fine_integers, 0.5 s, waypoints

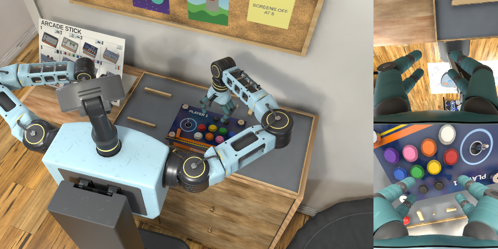R 459 -224 138, -12 3 -99, 34 94 -1, 66, tips 18 -39 124, 19 43 128, -19 44 130, -19 -44 129. L 333 213 160, 0 0 -100, -17 -98 0, 44, tips 18 30 131, 19 -30 132, -19 -30 131, -19 30 131. Base. Camera -392 -354 1227, 57 17 -81, 26 -96 -1
45901,-22373,13751,-5152,-29728,-179,6615,1808,-3933,12445,1857,4301,12809,-1857,4439,12976,-1857,-4355,12900,33348,21250,16043,31288,-2725,-14,4450,1846,3033,13116,1857,-3037,13151,-1857,-3018,13126,-1857,3029,13084,0,0,0

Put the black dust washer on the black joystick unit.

48397,-38143,10559,-11567,-28594,-70,3590,1829,-2580,10933,1857,2519,10915,-1857,2576,10964,-1857,-2539,10925,33344,21259,16051,31294,-2725,-16,4494,1847,3053,13118,1857,-3070,13155,-1857,-3051,13131,-1857,3062,13089,4,7,0
